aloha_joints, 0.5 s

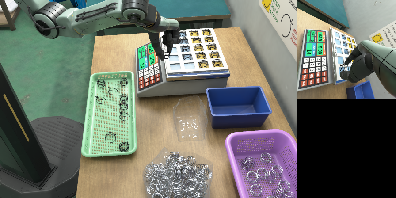R joints 88 33 83 35 -97 -73, 213 -620 186, -3 -19 -98, 99 -15 0, 13, tips 20 34 149, 20 80 150, 8 53 78, -13 50 69. Torso joints 654. Base. Camera -580 -956 822, 62 33 -71, 43 -90 -4
[1.544, 0.580, 1.447, 0.605, -1.687, -1.279, 0.11, 0.020, 0.034, 0.149, 0.020, 0.080, 0.150, 0.008, 0.053, 0.078, -0.013, 0.050, 0.069, 0.654, 0.000, 0.000, 0.000]

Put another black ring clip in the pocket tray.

[1.496, 0.781, 1.014, 0.601, -1.484, -1.404, 0.00, 0.020, 0.040, 0.148, 0.021, 0.074, 0.149, 0.008, 0.053, 0.079, -0.013, 0.050, 0.070, 0.654, 0.000, 0.000, 0.000]
